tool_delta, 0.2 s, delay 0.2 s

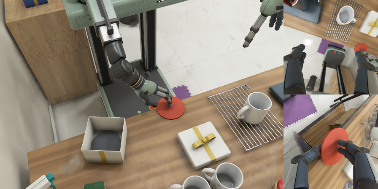R 58 829 602, 64 76 -9, 76 -65 -11, 36, tips 0 -28 146, 12 26 147, -12 26 147. L 379 538 669, 0 100 0, -80 0 -60, 126, tips 0 75 145, 12 -74 147, -12 -74 147. Camera 838, -3 79 62, 100 4 0

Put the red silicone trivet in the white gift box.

R503502502500500500490t500505500i500495500m500495500 L500500500
